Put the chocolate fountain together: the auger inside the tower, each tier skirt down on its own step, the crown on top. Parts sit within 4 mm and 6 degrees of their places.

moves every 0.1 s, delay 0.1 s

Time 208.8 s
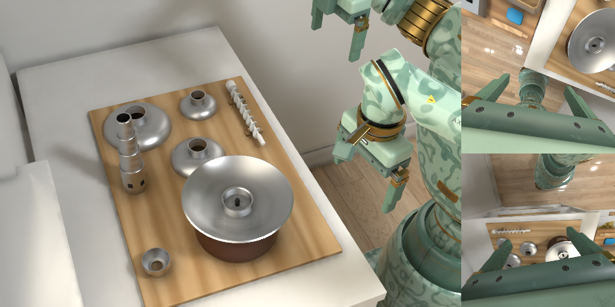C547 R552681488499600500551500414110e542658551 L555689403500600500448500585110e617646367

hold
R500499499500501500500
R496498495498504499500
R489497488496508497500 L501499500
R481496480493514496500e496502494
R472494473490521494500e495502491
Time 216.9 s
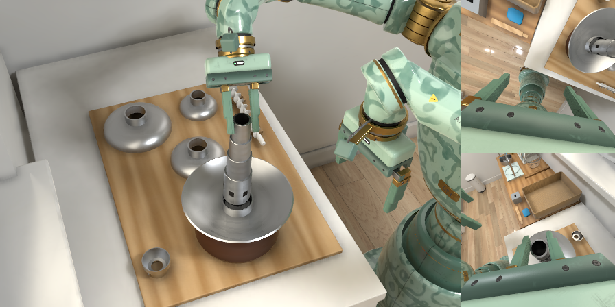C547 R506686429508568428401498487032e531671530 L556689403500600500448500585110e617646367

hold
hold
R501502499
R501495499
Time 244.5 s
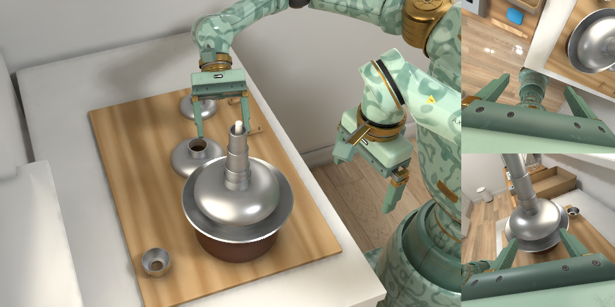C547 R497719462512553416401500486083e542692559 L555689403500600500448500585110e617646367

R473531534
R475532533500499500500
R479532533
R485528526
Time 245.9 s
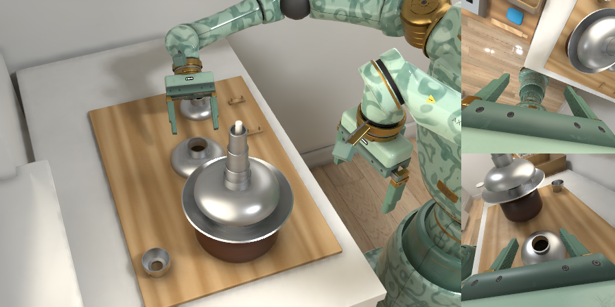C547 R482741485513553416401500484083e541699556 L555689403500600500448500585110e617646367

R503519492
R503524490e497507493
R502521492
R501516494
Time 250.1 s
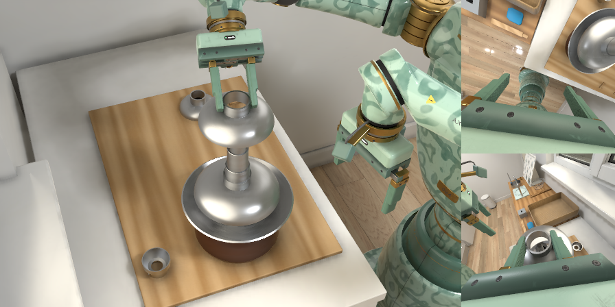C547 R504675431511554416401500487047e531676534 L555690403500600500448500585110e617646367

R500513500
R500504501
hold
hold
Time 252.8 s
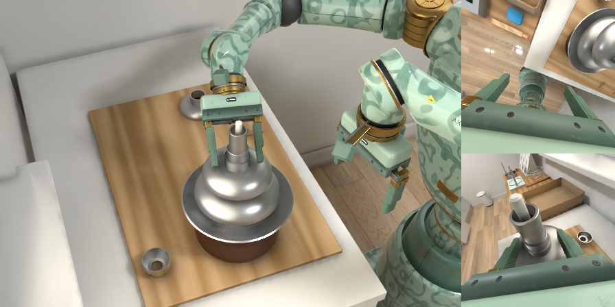C547 R504707430511553416401500487073e532691538 L555690403500600500448500585110e617646367

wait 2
R499496514
R497493530500500500503
R494492544e512493532
R493495550
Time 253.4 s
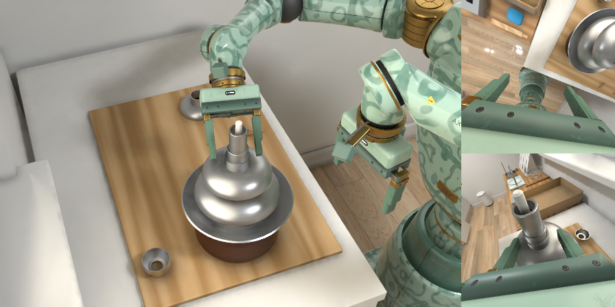C547 R504705435510553416401500488076e533691543 L555690403500600500448500585110e617646367

R491499552500501500500
R491503552500502500500
R490508551
R489513550500501500500
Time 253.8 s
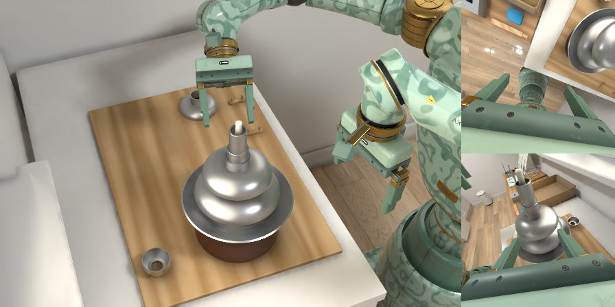C547 R500705457509553416401500489076e540689557 L555690403500600500448500585110e617646367

R488517549500501500500
R488520548500502500500
R488522547500502500500
R487524546500502500500
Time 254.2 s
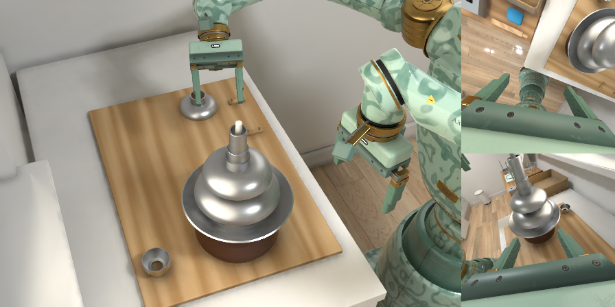C547 R495712478507553415400500492076e548689568 L555689403500600500448500585110e617646367

R487525545
R487524545500502500500
R487522546
R487520548501502500500
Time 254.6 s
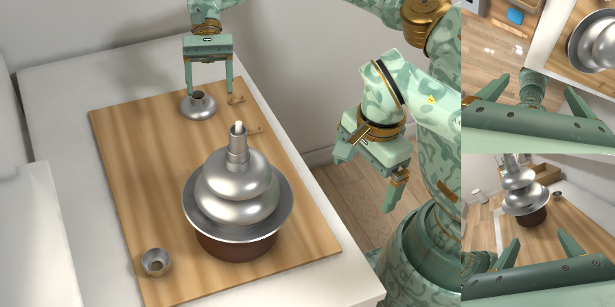C547 R489722497505552415400500494076e553689572 L555689403500600500448500585110e617646367

R488519548501502500500
R488520547500502500500
R488524543500502500500
R488529538
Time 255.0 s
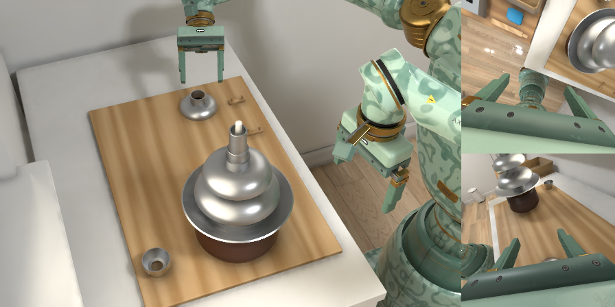C547 R484730517503553415400500497076e553690573 L555689403500600500448500585110e617646367

R491527528500501500500
R494522518
R497511508
R499503502
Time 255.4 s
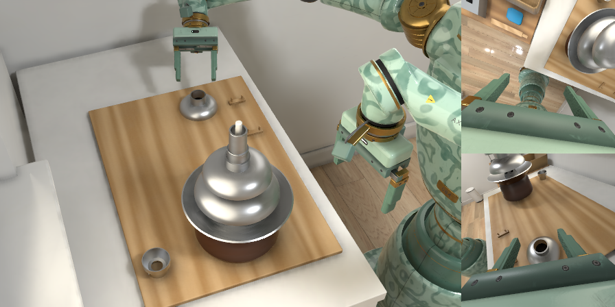C547 R480741530502552415400500498076e549696568 L555690403500600500448500585110e617646367

hold
hold
hold
R503509495
R504519490e503501501
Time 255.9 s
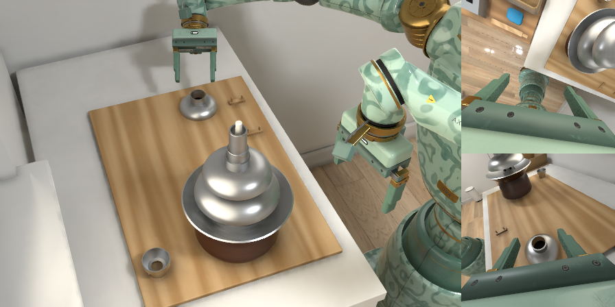C547 R480742531502553415400500498076e548696567 L555689403500600500448500585110e617646367

R504523489e499504498
R502521492
R502517494
R501512496
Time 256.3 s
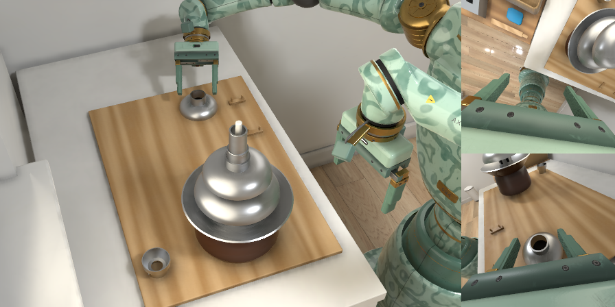C547 R481750527502553415400501498076e548698566 L555689403500600500448500585110e617646367

R500505498
hold
hold
R501500500501501500460
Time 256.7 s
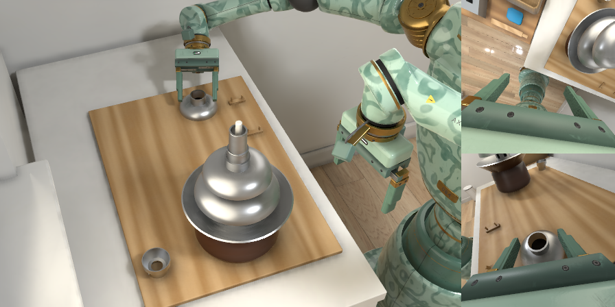C547 R481754526502553415400500498076e548700565 L555689403500600500448500585110e617646367

R501500500501501500460
R501499501500500500463
hold
R500499500
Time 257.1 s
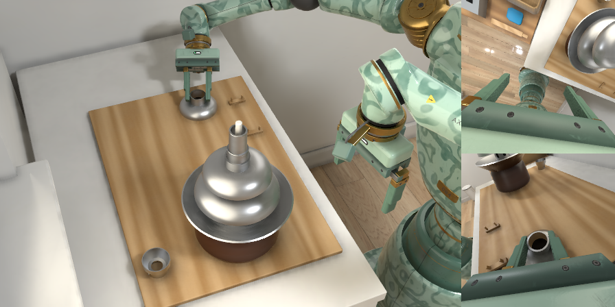C547 R481754526502553415400501499040e548699566 L555689403500600500448500585110e617646367

hold
hold
hold
R501488497
R503475494
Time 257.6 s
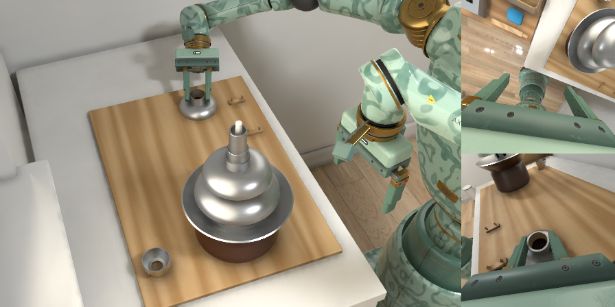C547 R481753526502553415400501498040e548700565 L555689403500600500448500585110e617646367

R505463487500499500500
R507457479
R508455471500498500500
R510456467
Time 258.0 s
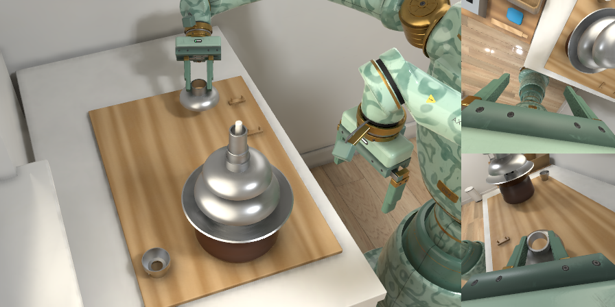C547 R483738519502554416400500498040e551693571 L555689403500600500448500585110e617646367

R511457465500498500500
R511457465
R510458464499498500500
R510459463499498500500
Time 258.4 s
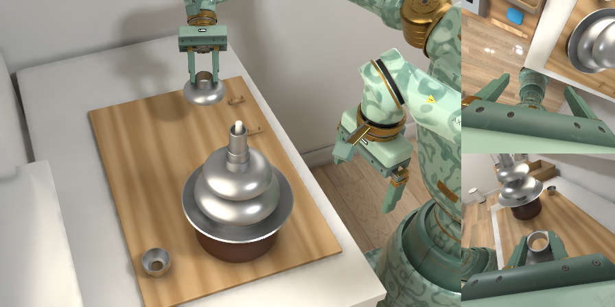C547 R487721504504554416400500496040e553689573 L555689403500600500448500585110e617646367

R510459463500498500500
R510458464500498500500
R510458464
R510459464500498500500
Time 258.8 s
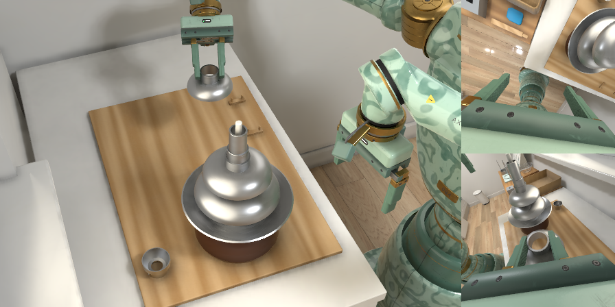C547 R491703488506553416400500493040e550687570 L555689403500600500448500585110e617646367

R510459463
R510459463500498500500e484490479
R510460462e483488476
R509461461499499500500e483487474
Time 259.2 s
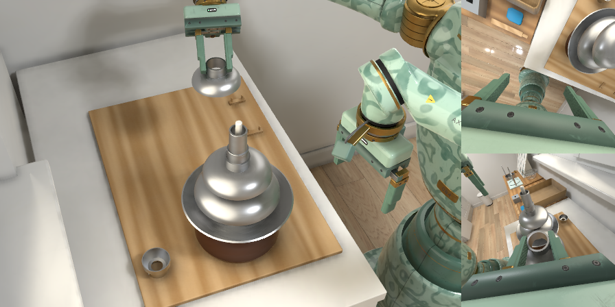C547 R494686473508554416400500491040e543684562 L555689403500600500448500585110e617646367

R510464459499499500500
R510467457500498500500
R512473454500498500500
R513481452
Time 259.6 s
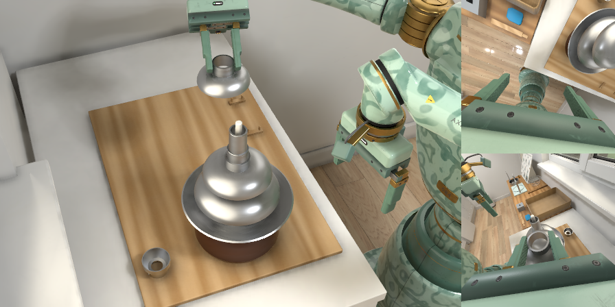C547 R498672455510554416401501488040e536679549 L555690403500600500448500585110e617646367

R512495452
R511507455499499500500
R509518463
R507524473
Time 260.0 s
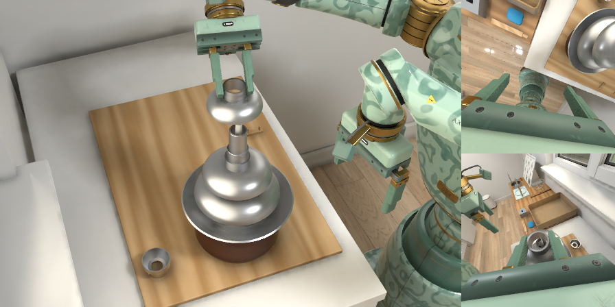C547 R503671435511553416401500487040e531676536 L555690403500600500448500585110e617646367

R504525486
R502522496
R501513501
hold
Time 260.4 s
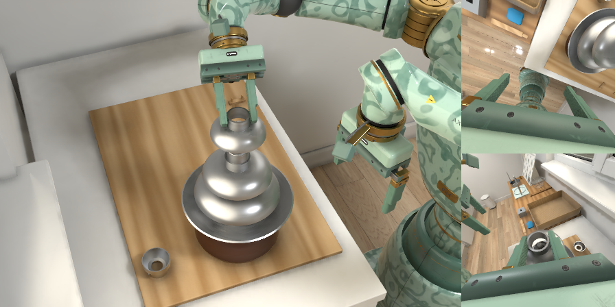C547 R504681430511553416401500487040e530681533 L555689403500600500448500585110e617646367

hold
hold
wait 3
R501501500
R500503500
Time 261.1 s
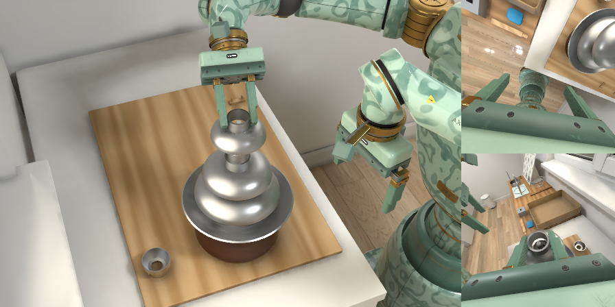C547 R504682430511553416401500487040e530682534 L555689403500600500448500585110e617646367

R500506500
R500510500
R501518500
R501525500
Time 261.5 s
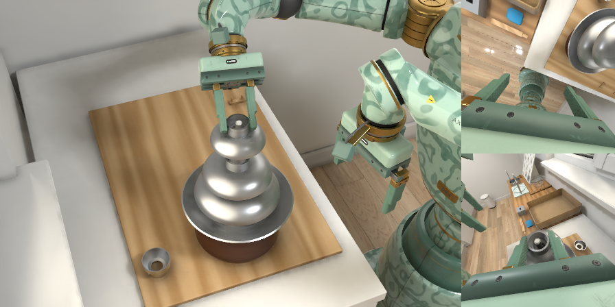C547 R504685430511553416401500487040e530684534 L555689403500600500448500585110e617646367

R500525501
R500520501
R501511500
R501503500501501500500
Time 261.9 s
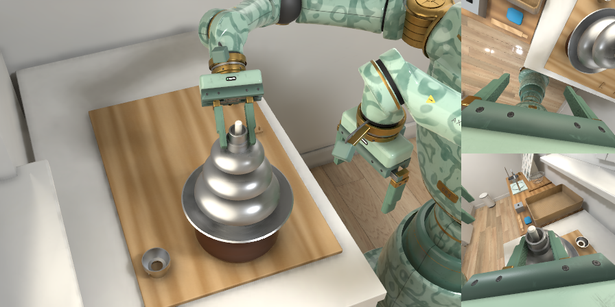C547 R504695430512553416401500486040e531688536 L555689403500600500448500585110e617646367

hold
hold
R501501500500500500526
hold
hold
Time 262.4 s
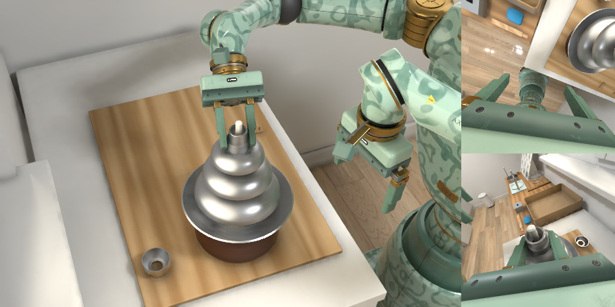C547 R504695430511553416401500488040e531689536 L555689403500600500448500585110e617646367

hold
hold
hold
hold
hold
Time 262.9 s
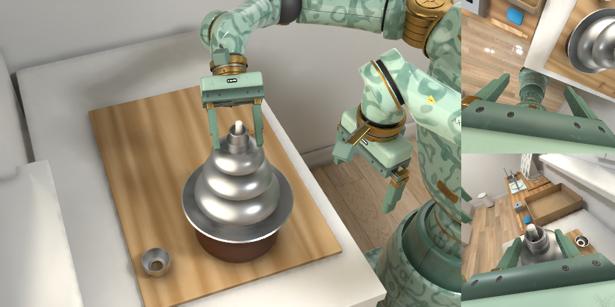C547 R504696430511553416401500488066e531689536 L555690403500600500448500585110e617646367

hold
hold
R498494515
R494490530
R486487541
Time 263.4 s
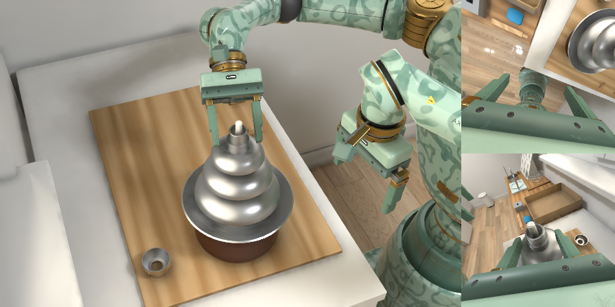C547 R504694434511553416401500488066e531689538 L555690403500600500448500585110e617646367

R479487542
R477490534
R481493522
R489497511
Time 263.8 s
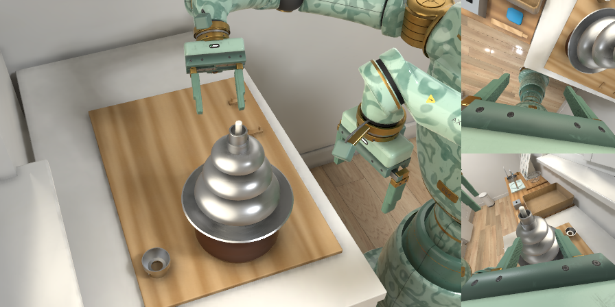C547 R495690449511553416401500488066e534686545 L555689403500600500448500585110e617646367

hold
hold
hold
R500499501
R500499502 B500500501
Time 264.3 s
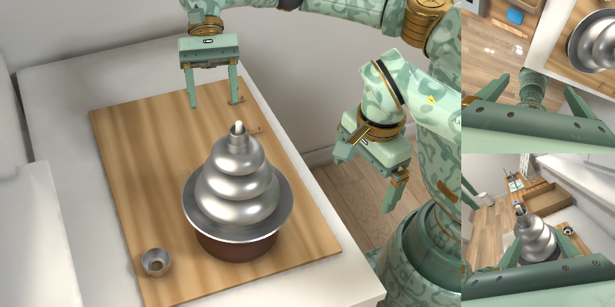C547 R493689451511554416401501488066e534686545 L555689403500600500448500585110e617646367

R500499503 B500500503
R501500504 B500499504
R501500505500501500500 B500499506
R500499507499502500500 B500499507
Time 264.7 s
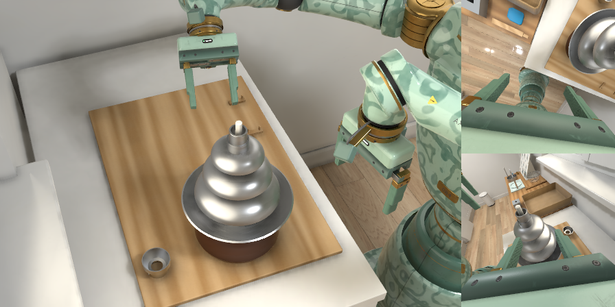C547 R493689451511554416401500487066e534686545 L556689403500600500448500585110e618646367

R500499508500502500500 B500499509
R500500509500502500500 B500498510
R499500511500502500500 B499498511
R499500513500502500500 B499498512
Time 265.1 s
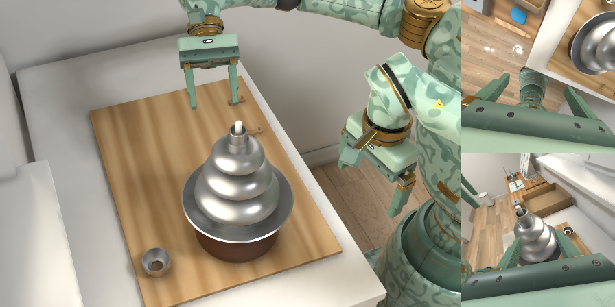C547 R493689450511553416401500487066e533686546 L557689401500600500445500584110e620646367

R500499514500503500500 B500498513
R500499514500503500500 B500498515
R499499515500503500500 B500498516
R499499517500503500500 B500497517
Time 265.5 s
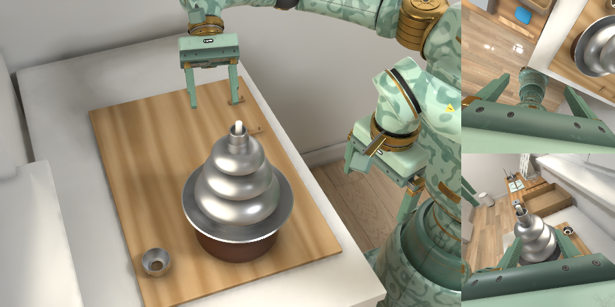C547 R493689451511553416401500488066e532686547 L560689398500600500442500582110e624646366

R499499518500504500500 B500497518
R498500519500504500500 B499497520
R499500519500504500500 B499497520
R500499520500504500500 B499497521
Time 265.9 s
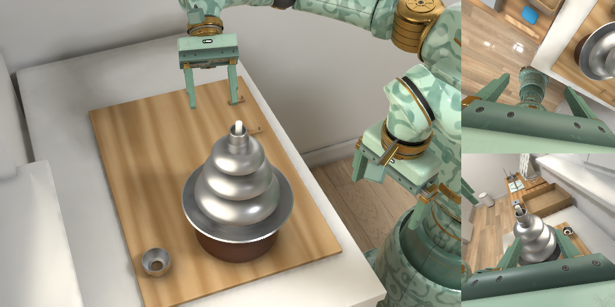C547 R493689451511553416401500488066e531686548 L563690394500600500438500578110e629646366

R499499521500504500500 B500497522
R498500522500504500500 B500496523
R498500522500504500500 B500496523
R499500523500504500500 B499496524
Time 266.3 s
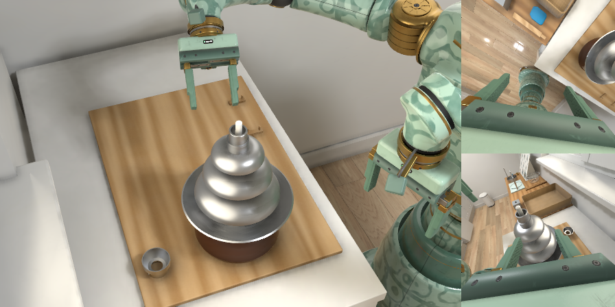C547 R493689450511553416401500487066e530685549 L568689390500600500433500574110e636646366

R499499524501505500500 B499496524
R499499524501505500500 B499496525
R499499524500505500500 B500496525
R498500524500505500500 B500496526
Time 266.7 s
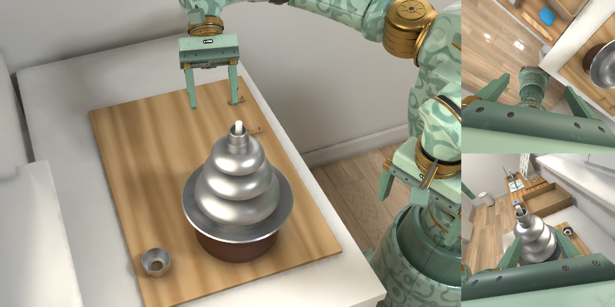C547 R494689450511553416401500487066e529684550 L574689385500600500428500569110e643646366

R498500525500505500500 B500496526
R498499525500505500500 B499496526
R499499525500504500500 B499496525
R499500525500504500500 B499496525
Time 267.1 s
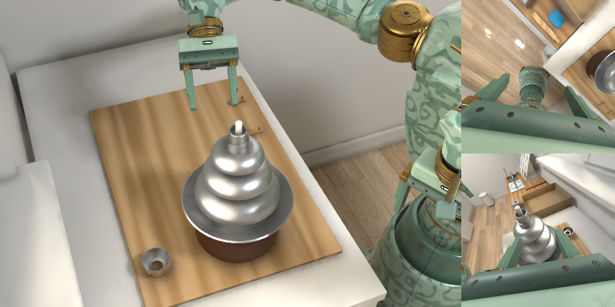C547 R493689450511553416401501487066e529682551 L580690381500600500423500564110e650646367

R498500525500505500500 B500496525
R498500524500505500500 B500496526
R498499524500505500500e515499517 B500497525
R499499523500505500500e515499516 B499497525
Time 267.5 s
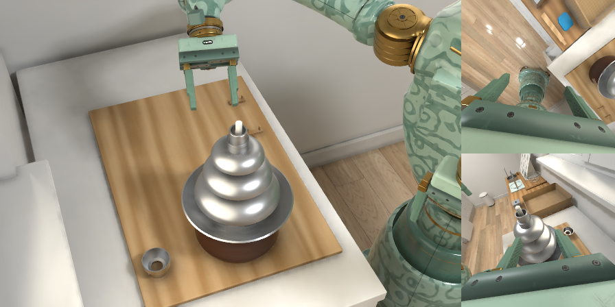C547 R493689450511553416401500487066e529679551 L586689377500600500418500558110e657646369

R499499523500505500500 B499496524
R499501523501504500500 B499496524
R498500523500504500500 B500496523
R498500522500504500500 B500497522
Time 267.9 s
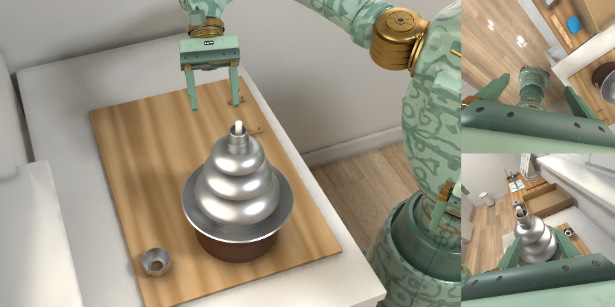C547 R494689449512553416401500487066e530678551 L593689374500600500415500552110e664646370

R499499520500504500500 B500497522
R499499520500504500500 B499497521
R499499519500504500500 B499496520
R498499519500503500500 B500497519
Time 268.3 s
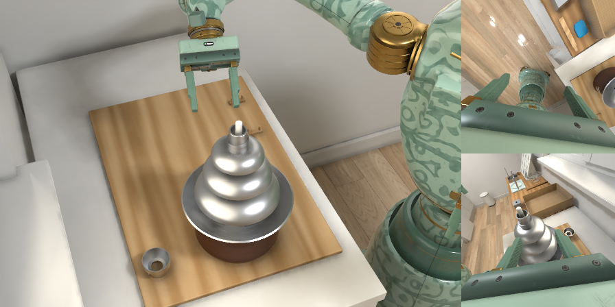C547 R494689449512553416401500486066e531677550 L599689371500600500411500546110e670646372

R498500517501503500500 B500497518
R499500515501503500500 B500498517
R500499515500503500500 B500498516
R499499515500503500500 B500498514
